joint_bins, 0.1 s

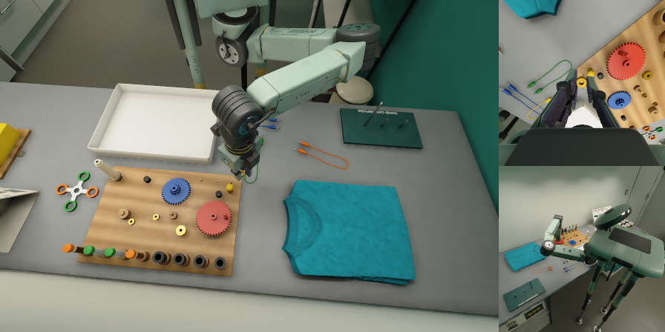R joints -45 108 75 115 68 96 79, 625 -118 159, 0 0 -100, 46 -89 0, 16. Torso joints 618. Base. Camera 875 -183 720, -42 14 -90, 33 95 0

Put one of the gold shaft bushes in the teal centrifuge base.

111 127 125 133 128 129 125 0 128 128 128 128
